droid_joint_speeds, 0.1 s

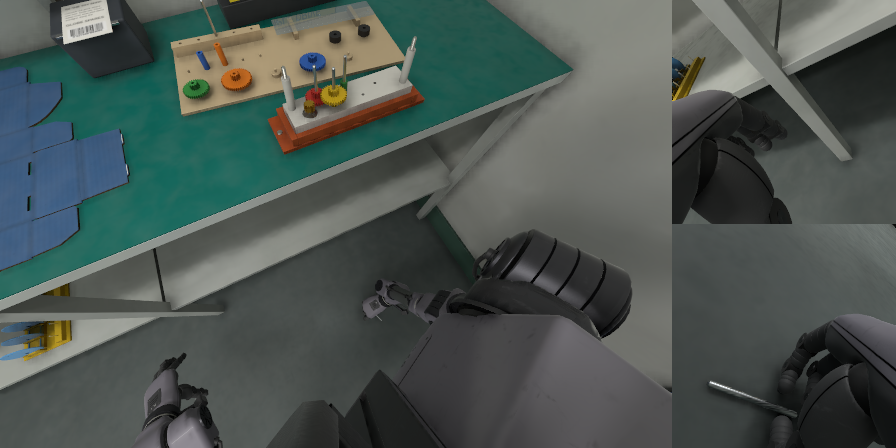R joints -15 1 45 66 -39 -130, 78 -152 -1, 0 -1 -100, 28 96 -1, 8, tips 15 30 109, 22 63 109, 5 44 74, -11 40 66, -27 38 60. L joints -20 24 124 14 -65 14, 381 347 388, 0 0 -100, -100 0 0, 96, tips 15 12 123, 26 -105 124, 5 -106 125, -16 -106 122, -40 -102 103. Torso joints 24. Base. Camera 197 -42 1111, 24 -27 -93, -74 -67 0

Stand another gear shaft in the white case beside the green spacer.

[0.12, 0.01, -0.25, 0.16, 0.04, -0.19, 0.91, 0.000, 0.000, 0.000, 0.000, 0.000, 0.000, 0.000, 0.000, 0.000, 0.000, 0.000, 0.000, 0.000, 0.000, 0.000, 0.00, 0.00, 0.00, 0.00, 0.00, 0.00, 0.00, 0.000, 0.000, 0.000, 0.000, 0.000, 0.000, 0.000, 0.000, 0.000, 0.000, 0.000, 0.000, 0.000, 0.000, 0.000, 0.000, 0.000, 0.000, 0.00]
